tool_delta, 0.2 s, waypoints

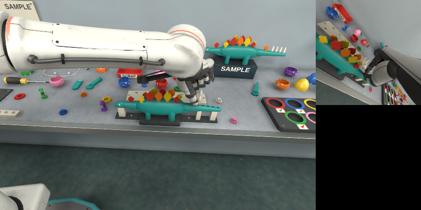R 130 392 493, 34 94 5, 11 -9 99, 0, tips 20 54 176, 23 79 179, 9 64 89, -14 61 79, -31 59 72. Base. Camera 491, 0 65 76, 100 -1 0

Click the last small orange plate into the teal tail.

R497501492500500500502t500497500i499504500m500500503r500499502l500499502 B500500500
